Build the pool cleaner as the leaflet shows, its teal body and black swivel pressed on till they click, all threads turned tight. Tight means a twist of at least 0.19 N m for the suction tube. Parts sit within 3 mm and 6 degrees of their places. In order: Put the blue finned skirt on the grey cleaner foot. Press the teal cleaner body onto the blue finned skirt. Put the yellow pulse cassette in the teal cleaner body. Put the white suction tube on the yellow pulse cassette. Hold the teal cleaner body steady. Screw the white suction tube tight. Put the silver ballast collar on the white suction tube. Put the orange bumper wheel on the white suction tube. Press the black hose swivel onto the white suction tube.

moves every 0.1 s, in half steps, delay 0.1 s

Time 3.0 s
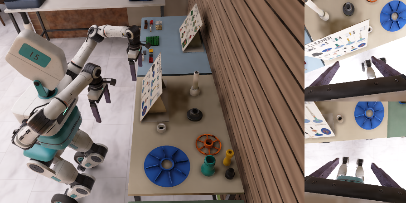C545 R424730460500600500478500403128e382676399 L465726534500600500478500403128e406680574

hold
R500496500 L500496500
R500484500e500484500 L500486500e500484500
R500470500e500468500 L500470500e500468500
R500458500e500460500 L500458500e500460500
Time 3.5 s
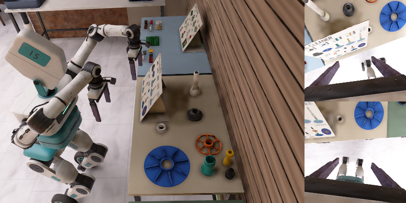C545 R424727460500600500478500403128e382674399 L466723534500600500478500403128e406679574

R500450500e500458502 L500450500e500458496
R500450500e500458502 L500450500e500458496
R500458500e500460500 L500458500e500460498
R500464500e500460500 L500462500e500460500
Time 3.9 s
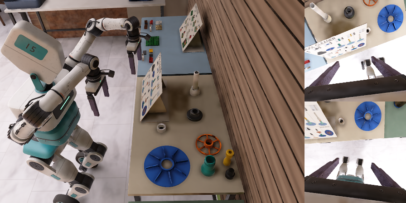C545 R424717460500600500478500403128e382665400 L465713534500600500478500403128e406670574

R500464500e500460500 L500462500e500460502
R500460500e500460500 L500460500e500460500
R500460500e500460500 L500462500e500460500
R500460500e500460500 L500462500e500460500
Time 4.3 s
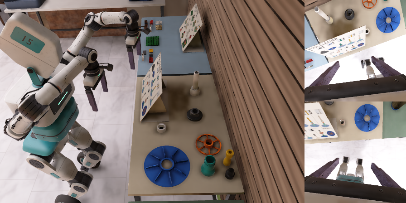C545 R424708460500600500478500403128e382656400 L465704534500600500478500403128e406661574

R500462500e500460500 L500460500e500460500
R500468500e500462498 L500466500e500462504
R500480500e502470496 L500480500e500470506
hold
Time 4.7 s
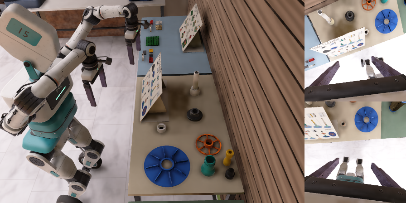C545 R424701460500600500478500403128e382647400 L465697533500600500478500403128e406652574

hold
hold
hold
hold
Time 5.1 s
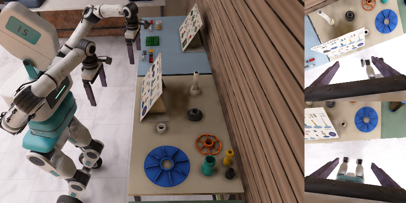C545 R424700460500600500478500403128e382646399 L465696534500600500478500402128e406650575

B502500500
B509500499
B520500497
B532500495
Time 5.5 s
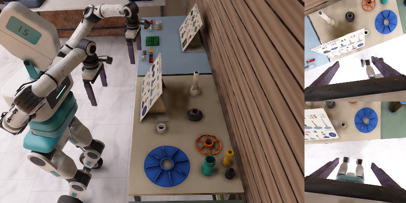C545 R426700459500600500477500403128e384646399 L467696533500600500478500403128e408650574

B542500494
B551500493
B557499492
B561499491
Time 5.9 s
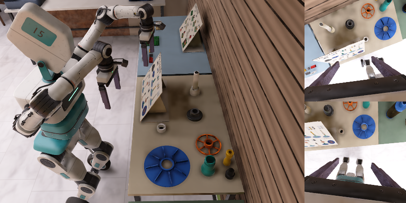C545 R442700454500600500476500403128e399646394 L485696527500600500476500403128e426650569

B564499491
B564500491
B561500491
B556500492
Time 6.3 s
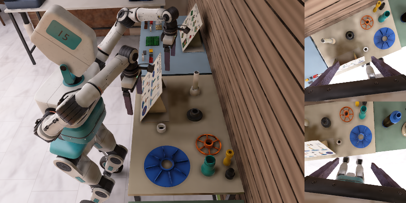C545 R472700443500600500473500404128e424646385 L517696514500600500473500404128e456650559

B550499493
B542499494
B532500496
B521500497
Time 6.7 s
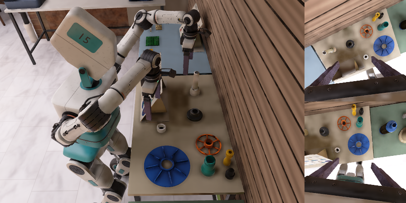C545 R492700435500600500471500404128e444646378 L538696505500600500471500404128e480650551

B509500498
hold
hold
hold
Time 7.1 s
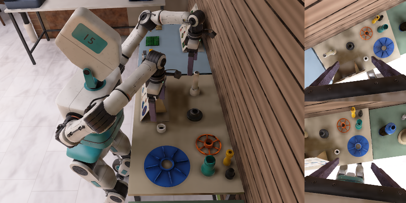C545 R495700434500600500470500405128e449646376 L542696504500600500470500404128e486650549

hold
hold
hold
R507492488 L493504486
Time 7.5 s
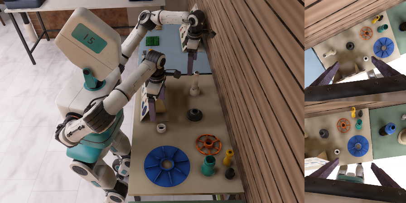C545 R495700434500600500470500405128e448646376 L542696504500600500470500404128e486650549

R514486471 L486512471
R517494447 L479532453e512512499
R518506427 L474552441500498500500
R517516413 L472566438
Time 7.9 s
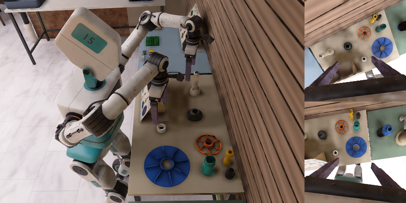C545 R498698425500600500470500405128e448647373 L538701496500600500471500404128e487651549

R512524407e480522443 L470572436
R508528405e476522443 L470576436
R508530407e477524445 L470576438498498500500
R508532407e477528449 L470576438
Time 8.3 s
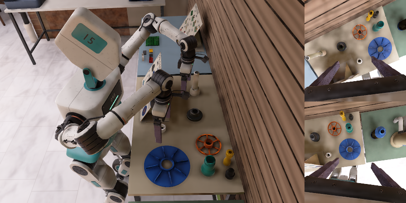C545 R501704405500600501470501405128e444652360 L532717482500600500472501404128e490653546

R506532409e477530453 L472576438500498500500
R504534410e475530455 L472578438
R504536410e475528459 L472578438498498500476
R505532416 L470578440
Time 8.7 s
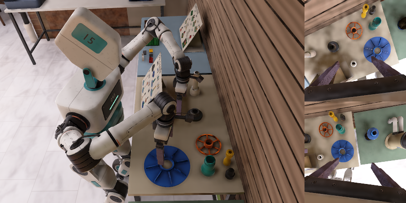C545 R502710387500600501470501404128e438659349 L526733470500600501473501404128e495654537

R505528426 L472576440498498500500
R503522444 L472576440
R502516462 L472578440498498500500e520520435
R501508480 L472578440e516522429
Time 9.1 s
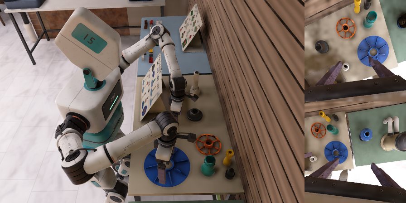C545 R503717369500600501470500404128e434664342 L519752455500600501475501403104e501658525

L472578440498498500500e516528427
L472578440
L472578440
L472578440500498500500
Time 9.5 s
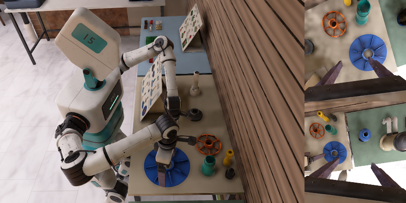C545 R503718368500600500470500405128e434665342 L513768443500600500476500403104e504665508

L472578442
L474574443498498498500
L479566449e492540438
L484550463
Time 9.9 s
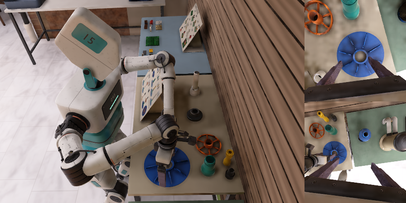C545 R503718368500600500470500405128e434665342 L506787428500600501477501403104e505676492

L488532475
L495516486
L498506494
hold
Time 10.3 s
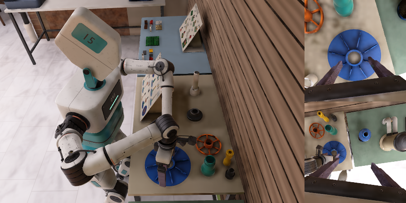C545 R503718368500600500470500405128e434665342 L504793423500600500477500403104e504681484

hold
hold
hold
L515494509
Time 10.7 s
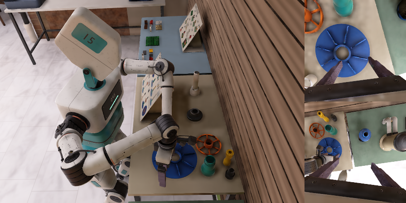C545 R503718368500600500470500405128e434665342 L504793423500600500477500403104e504681484

L527490520
L538494538
L543502547e523512551
L537506542e521516549
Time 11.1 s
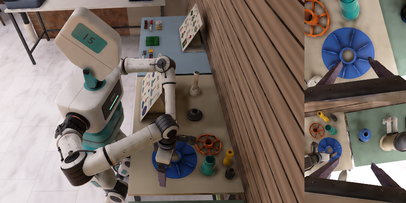C545 R503718368500600500470500405128e434665342 L511792429500600500478500403104e506681489

L526508530
L513504517
L504502506
hold
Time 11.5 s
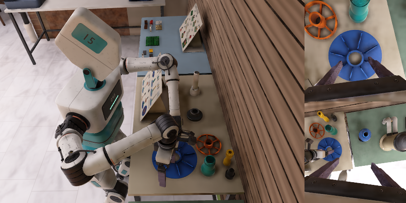C545 R503718368500600500470500405128e434665342 L515793435500600500477500403104e509683497

hold
hold
L500512502e506520504
L500526502e511536509
L502534500e506530502
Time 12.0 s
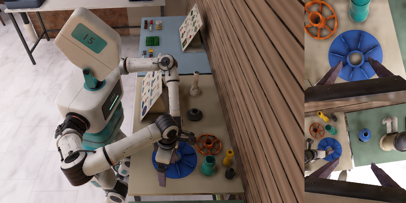C545 R503718368500600500470500405128e434665342 L516795435500600500477500403104e510685497

L502534500e502522492
L498530500e502520494
L498524500
hold
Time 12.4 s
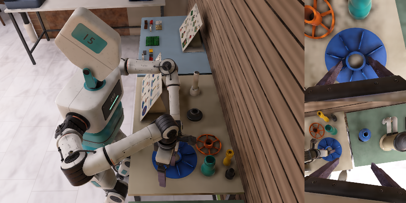C545 R503718368500600500470500405128e434665342 L516802435500600500477500403104e511691496

L500504500
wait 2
L500500500500500500460
L500500500500500500460
L500500500500500500460
hold
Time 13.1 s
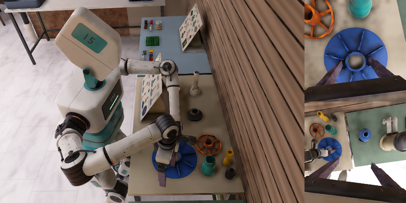C545 R503718368500600500470500405128e434665342 L516803435500600500477500403103e511692496

L500500500500500500460
L500500500500500500490
L500488500500500500490
L500468500500500500490
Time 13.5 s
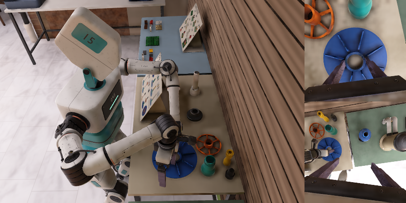C545 R503718368500600500470500405128e434665342 L516803435500600500477500403080e511692496

L502440502
R500500500 L506416506
L513402511
L523400523e492444541
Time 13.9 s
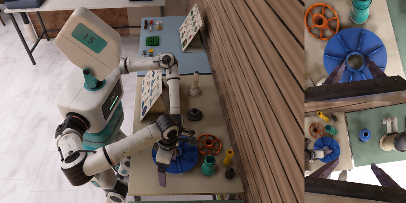C545 R503718368500600500470500405128e434665342 L517788436500600500477500403080e510685500

L538414538e493454549
L553436555e498472558
L566466568e502492562
L571496576e506508558
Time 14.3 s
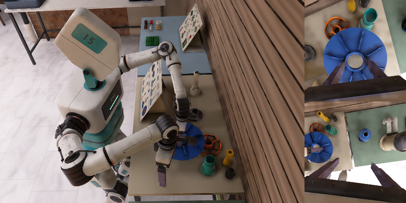C545 R503718368500600500470500405128e434665342 L527772446500600499477499403080e509675511

L569516580
L563522586
L554524593
L546524595e496532572
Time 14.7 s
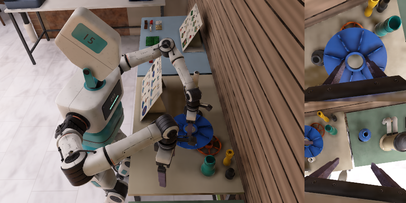C545 R503718368500600500470500405128e434665342 L541775464500600500477500403080e510678525

L538526598
L534524600
L528524600e484532569
L524524603e480536569
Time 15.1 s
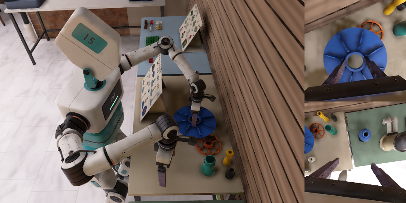C545 R503718368500600500470500405128e434665342 L550781486500600499477499403080e509685541

L522524601e478524559
L518520595e475526556
L513516579e477528548
L508512560e484518531
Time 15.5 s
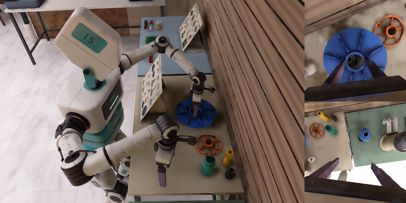C545 R503718368500600500470500405128e434665342 L554786508500600500477500403080e503692555

L506506536
L503502514
L500500504
hold
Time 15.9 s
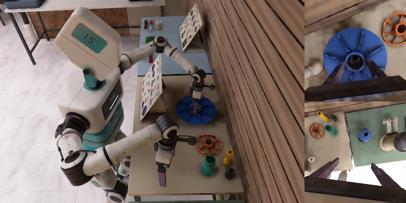C545 R503718368500600500470500405128e434665342 L555788515500600500477500403080e501694560

hold
hold
L500510496
L498522494
L498524496
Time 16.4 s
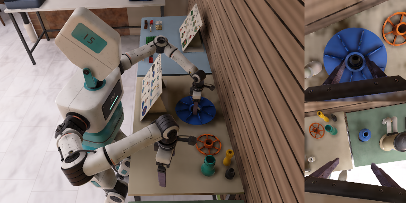C545 R503718368500600500470500405128e434665342 L555790514500600500477500403080e501695560

L500520498
L500524500
L500528500
L500528500
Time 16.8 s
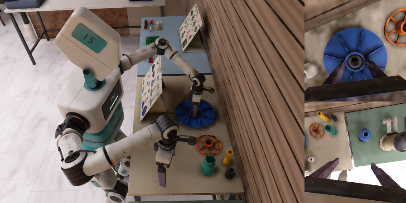C545 R503718368500600500470500405128e434665342 L555795514500600500477500403080e502697559

L500522500
L500512500
hold
hold
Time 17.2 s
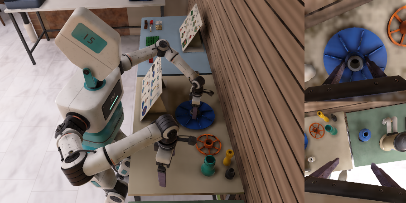C545 R503718368500600500470500405128e434665342 L555799514500600500477500403080e503699558

L500500500500498500524
hold
L500500500500500500500
hold
hold
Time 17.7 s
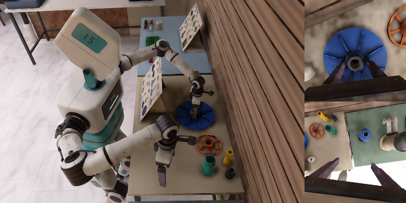C545 R503718368500600500470500405128e434665342 L555800514500600500478500402088e503699558

hold
L500498500
L500480500
L500458494
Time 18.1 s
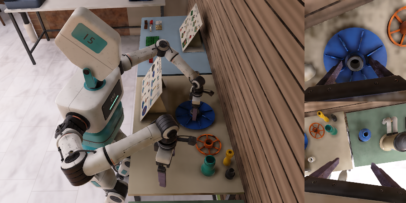C545 R503718368500600500470500405128e434665342 L555799514500600500478500402104e503699558

L501438476500502498500
L503428454500504494500e503464490
L506432430500506492500e510464475
L507440413498508492500e518468461
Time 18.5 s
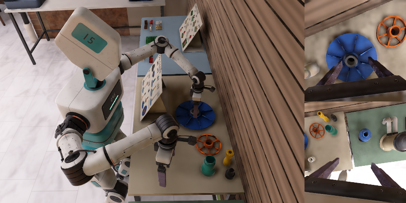C545 R503718368500600500470500405128e434665342 L555785507504600499476500403104e502693558

L506452403498508492500
L506460399497508490500
L508466397497508490500
L508470395495508490482
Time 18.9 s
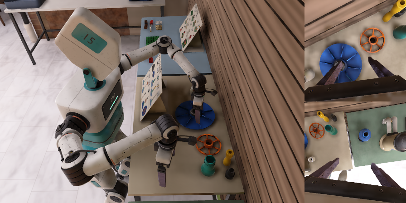C545 R503718368500600500470500405128e434665342 L557775485510599498470501405104e507688547

L507474393495508490500
L507476393495508490500
L507480391495508490500e511490425
L507482391493508488500e509490421
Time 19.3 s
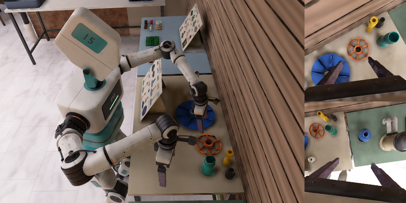C545 R503718368500600500470500405128e434665342 L558769465516599495465501406102e511686532

L507482391495508488500
L507484391495508490500
L507490391495508490500
L507494391493508490500
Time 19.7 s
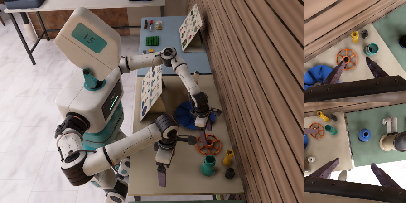C545 R503718368500600500470500405128e434665342 L560766440523597490459501409086e512685513

L506504399493506490500
L507514411495506490500
L504524438
L504528466498504496500
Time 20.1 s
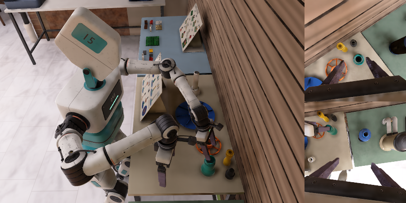C545 R503718368500600500470500405128e434665342 L561767416529595486454500411086e510690495

L503520488498502496500
L502508498
hold
hold
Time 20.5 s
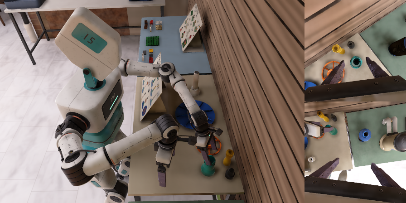C545 R503718368500600500470500405128e434665342 L561770413530594484454500411086e509693490

L500516500
L500534500
L498554500
L500564500
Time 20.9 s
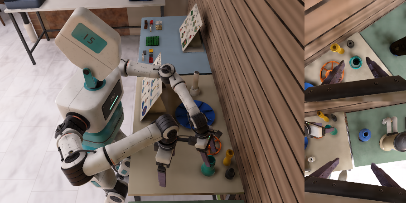C545 R503718368500600500470500405128e434665342 L561776413530594484454500411086e509695490

L500564502
L500554500
L500542500
L500530500
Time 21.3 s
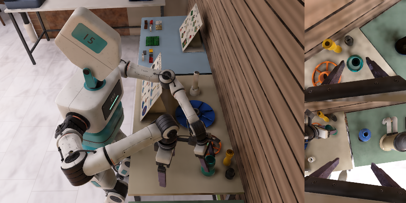C545 R503718368500600500470500405128e434665342 L561788413530594484454500411086e509702488

L500516500
hold
hold
L500498500500500500460
L500498500500500500460
